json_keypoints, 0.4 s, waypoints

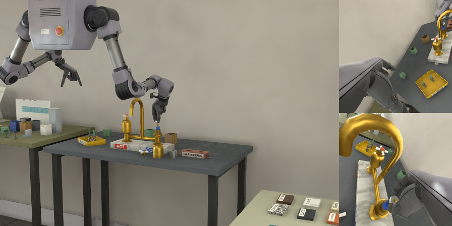R 433 -283 179, 0 0 -100, 67 75 0, 19, tips 16 28 124, 22 60 125, 5 62 125, -12 42 56, -28 40 51. L 414 304 358, 0 0 -100, -85 53 0, 71, tips 15 12 123, 26 -105 125, 5 -44 74, -11 -40 66, -27 -38 59. Base. Camera -1669 -1419 561, 88 45 -14, 45 -89 0
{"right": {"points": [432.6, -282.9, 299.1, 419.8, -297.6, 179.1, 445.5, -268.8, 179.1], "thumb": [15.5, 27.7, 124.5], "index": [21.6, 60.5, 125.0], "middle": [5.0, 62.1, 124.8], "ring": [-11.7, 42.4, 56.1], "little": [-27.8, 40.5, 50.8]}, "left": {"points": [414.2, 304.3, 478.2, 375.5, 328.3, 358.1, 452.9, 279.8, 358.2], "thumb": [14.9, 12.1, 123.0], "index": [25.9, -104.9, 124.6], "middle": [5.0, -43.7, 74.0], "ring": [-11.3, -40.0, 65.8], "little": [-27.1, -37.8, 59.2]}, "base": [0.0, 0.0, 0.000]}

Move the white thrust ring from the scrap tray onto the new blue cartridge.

{"right": {"points": [432.6, -283.4, 273.3, 425.1, -292.1, 153.3, 440.7, -274.8, 153.3], "thumb": [16.2, 35.8, 122.5], "index": [21.6, 57.3, 124.2], "middle": [5.0, 56.5, 122.7], "ring": [-11.6, 42.1, 56.1], "little": [-27.5, 40.1, 51.2]}, "left": {"points": [414.2, 304.3, 477.9, 375.6, 328.4, 357.8, 453.0, 279.8, 358.0], "thumb": [15.0, 12.7, 123.4], "index": [26.1, -104.9, 124.9], "middle": [5.0, -43.3, 73.9], "ring": [-11.4, -40.0, 65.9], "little": [-27.4, -37.7, 59.3]}, "base": [0.2, 0.4, 0.000]}
